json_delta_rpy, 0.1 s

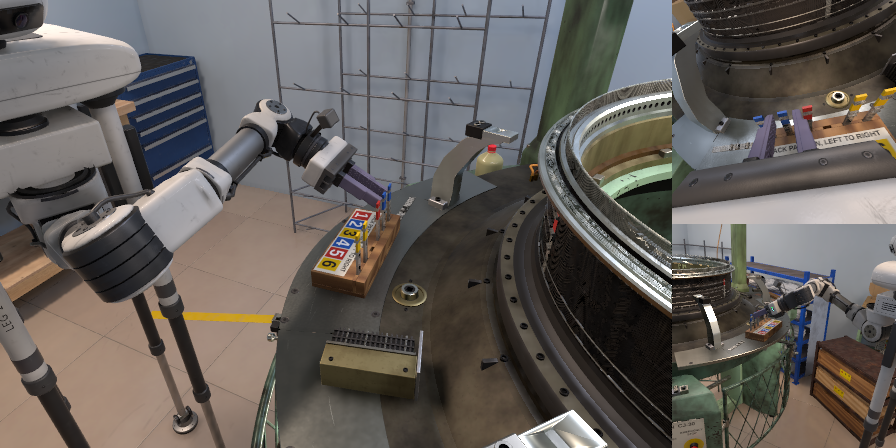R 618 383 1208, 81 33 -49, 38 -93 0, 24. Base. Camera 1046 -135 1575, -60 59 -53, 72 70 -4

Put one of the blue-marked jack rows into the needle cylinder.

{"arm": {"grip": 0.03}}
